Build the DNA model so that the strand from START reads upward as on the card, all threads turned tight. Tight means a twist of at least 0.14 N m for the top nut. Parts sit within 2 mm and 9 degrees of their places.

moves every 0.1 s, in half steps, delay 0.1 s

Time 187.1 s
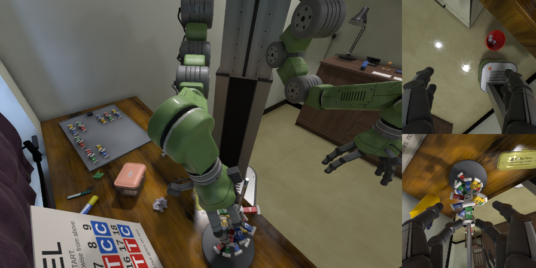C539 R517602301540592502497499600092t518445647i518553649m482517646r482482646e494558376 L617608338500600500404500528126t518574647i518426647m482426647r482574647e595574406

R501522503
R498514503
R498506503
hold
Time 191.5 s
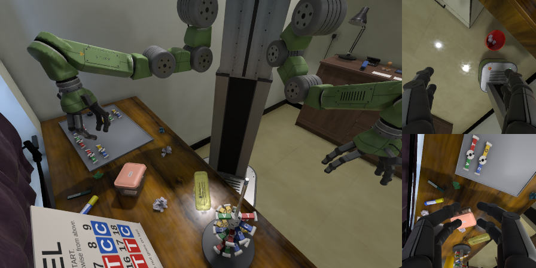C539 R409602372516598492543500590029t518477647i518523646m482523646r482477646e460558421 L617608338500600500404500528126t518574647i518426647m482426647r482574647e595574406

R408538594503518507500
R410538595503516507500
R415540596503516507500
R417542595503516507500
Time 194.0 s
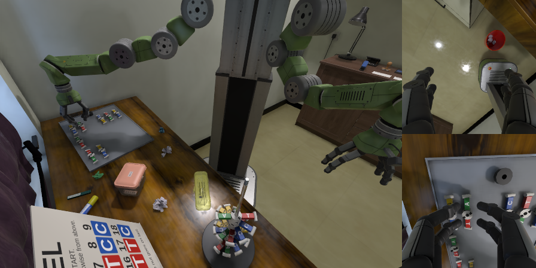C539 R350635437504600496572500569029t518477647i518523646m482523646r482477646e424557443 L617608338500600500404500528126t518574647i518426647m482426647r482574647e595574406

hold
hold
R507500500502500501500
R511502497502500504500
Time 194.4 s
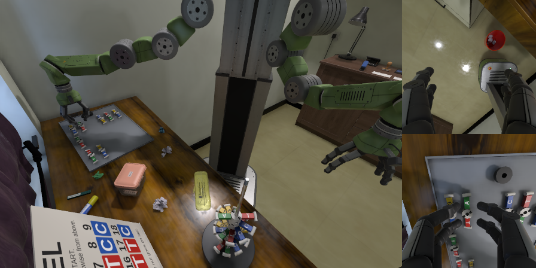C539 R351635437504600496572500569029t518477647i518523646m482523646r482477646e424558443 L617608338500600500404500528126t518574647i518426647m482426647r482574647e595574406

R517506494504500505500
R520506493504500505500
R518504497
R511504497502500501500
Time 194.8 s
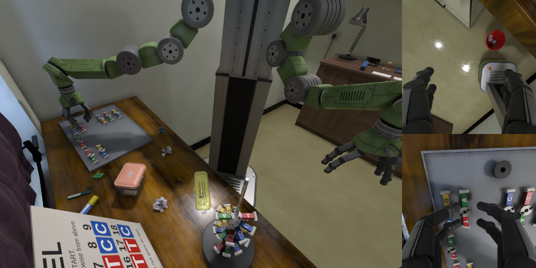C539 R354636436501600499572500569029t518477647i518523646m482523646r482477646e429563442 L617608338500600500404500528126t518574647i518426647m482426647r482574647e595574406

R505508499502500501500
R504512500
R502514501
R502514501
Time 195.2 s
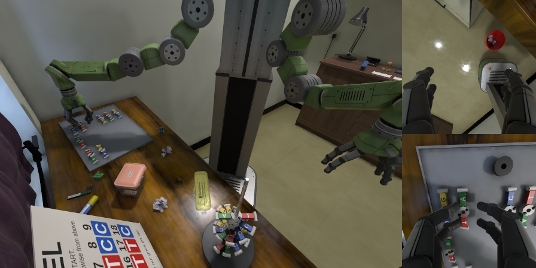C539 R354638436500600500572500569029t518477647i518523646m482523646r482477646e431565441 L617608338500600500404500528126t518574647i518426647m482426647r482574647e595574406

R503510502
R507504504
R509500508
R512498512
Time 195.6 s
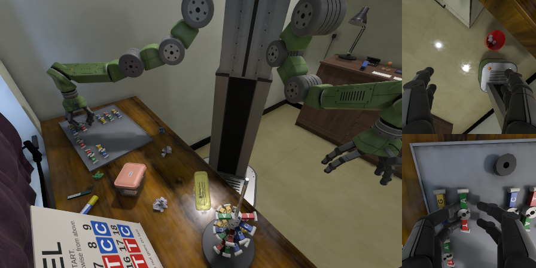C539 R355641436500600500572500569029t518477647i518523646m482523646r482477646e431566441 L617608338500600500404500528126t518574647i518426647m482426647r482574647e595574406

R512496512
R509494508
R509486505
R501476503
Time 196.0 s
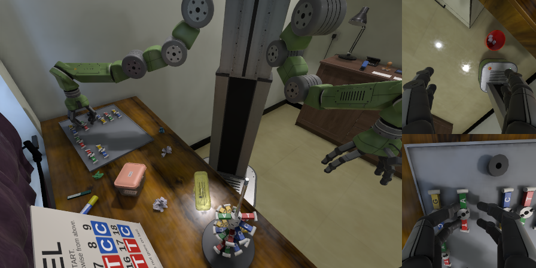C539 R357640438500600500572500569029t518477647i518523646m482523646r482477646e433567442 L617608338500600500404500528126t518574647i518426647m482426647r482574647e595574406

R481472508496500495500
R466472510492500493500
R473480510494500494500
hold
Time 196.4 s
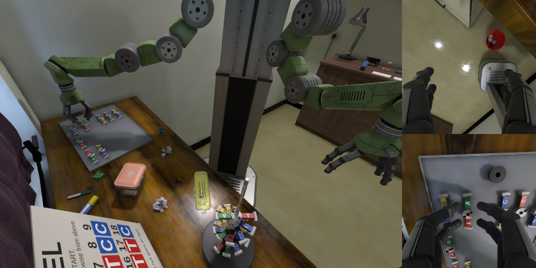C539 R352635439503600497572500569029t518477647i518523646m482523646r482477646e428561443 L617608338500600500404500528126t518574647i518426647m482426647r482574647e595574406

hold
R503496499
hold
hold
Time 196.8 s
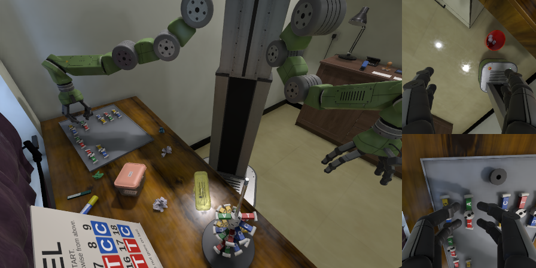C539 R352635439504600496572500569029t518477647i518523646m482523646r482477646e425559444 L617608338500600500404500528126t518574647i518426647m482426647r482574647e595574406

R502506501
R502516501
R504524500
R504528500
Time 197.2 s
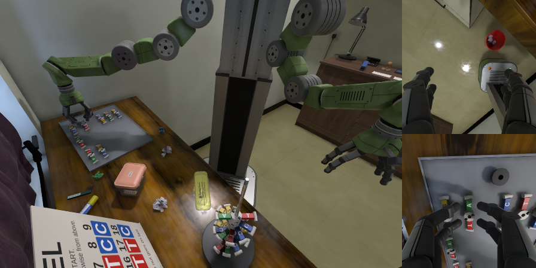C539 R352637439504600496572500569029t518477647i518523646m482523646r482477646e425559444 L617608338500600500404500528126t518574647i518426647m482426647r482574647e595574406

R502522501
R502516501
hold
hold
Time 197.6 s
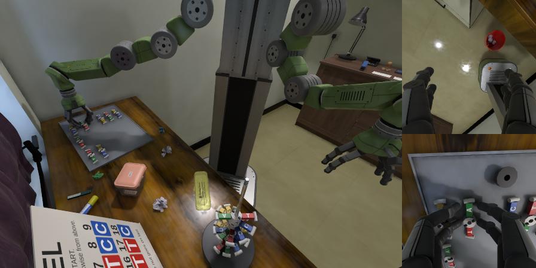C539 R352642439504600496572500569029t518477646i518523646m482523646r482477646e424559444 L617608338500600500404500528126t518574647i518426647m482426647r482574647e595574406

hold
R502500501t500505500i500496500m500495500r500504500
hold
Rt500505500i500495500r500505500
Rt500505500i500496500m500495500r500505500
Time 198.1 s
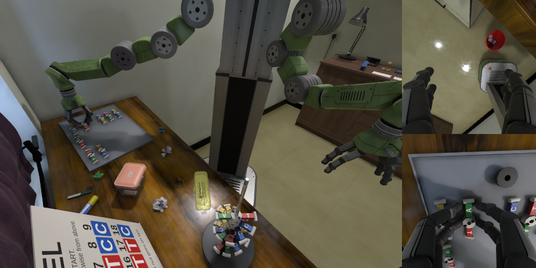C539 R352642439504600496572500569022t518481647i518520646m482519647r482480646e424559444 L617608338500600500404500528126t518574647i518426647m482426647r482574647e595574406

Rt500505500i500496500m500500499r500499500
Rt500505500i500496500m500501500r500499500
R503500502500498500500t500505500i500496500
Rt500505500i500495500
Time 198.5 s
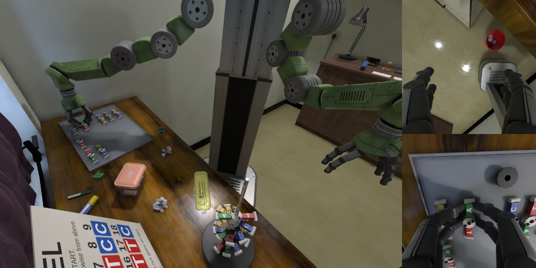C539 R352642439504600496572500569013t518486647i518515646m482520647r482480647e424560444 L617608338500600500404500528126t518574647i518426647m482426647r482574647e595574406

Rt500505500i500495500
Rt500505498i500493498m500492498r500508498
R504496500t500514493i500480490m500478491r500522491
R504490500t500522487i500468480m500467483r500533483
